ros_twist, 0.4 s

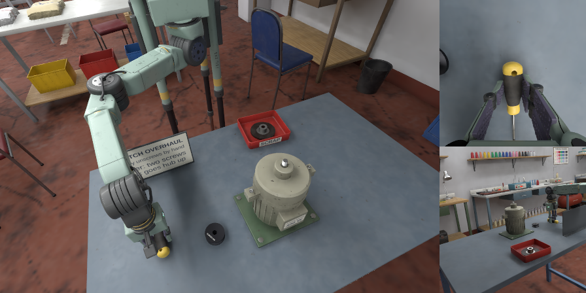R 805 -259 22, 0 0 -100, 8 -100 0, 32. Base. Camera 1074 -124 628, -66 16 -74, 32 95 -8

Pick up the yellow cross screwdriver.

twist: {linear: {x: 0.015, y: 0.022, z: 0.105}, angular: {x: 0.00, y: 0.00, z: -0.66}}
gripper: {position: 0.030}
cmd_vel: {linear: {x: 0.000, y: 0.000}, angular: {z: 0.000}}
